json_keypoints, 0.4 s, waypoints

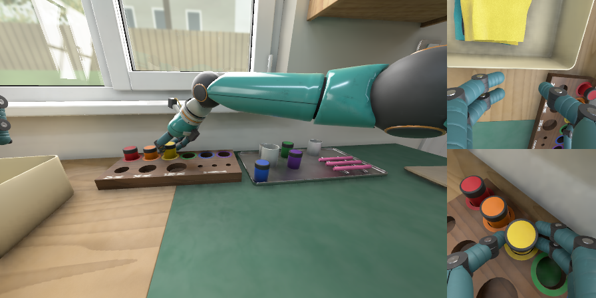R 659 53 66, 53 48 -70, 68 -74 0, 33, tips 0 -26 145, 12 24 147, -12 24 147. L 446 264 163, 18 -1 -98, 98 0 18, 42, tips 0 30 145, 12 -29 147, -12 -29 147. Base. Head -12 22. Camera 199 -19 233, 91 -19 -37, -21 -98 0
{"right": {"points": [595.5, -4.7, 150.1, 640.9, 72.4, 65.9, 676.4, 33.7, 66.1], "thumb": [0.0, -25.9, 145.2], "index": [11.5, 23.7, 146.5], "middle": [-11.5, 23.8, 146.9]}, "left": {"points": [425.3, 265.3, 281.6, 477.0, 264.3, 168.9, 415.9, 264.4, 158.0], "thumb": [0.0, 30.2, 145.3], "index": [11.5, -29.1, 146.6], "middle": [-11.5, -28.7, 146.8]}, "base": [0.0, 0.0, 0.000], "head": [-0.209, 0.383]}

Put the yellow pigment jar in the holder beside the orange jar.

{"right": {"points": [594.7, -4.6, 142.5, 645.2, 67.0, 58.4, 670.6, 39.3, 58.5], "thumb": [0.0, -17.6, 142.9], "index": [11.5, 18.0, 145.2], "middle": [-11.5, 15.9, 145.0]}, "left": {"points": [425.3, 265.3, 281.6, 476.8, 264.2, 168.9, 416.0, 264.3, 158.0], "thumb": [0.0, 30.1, 145.3], "index": [11.5, -29.6, 146.7], "middle": [-11.5, -28.6, 146.9]}, "base": [0.0, 0.3, 0.000], "head": [-0.209, 0.385]}
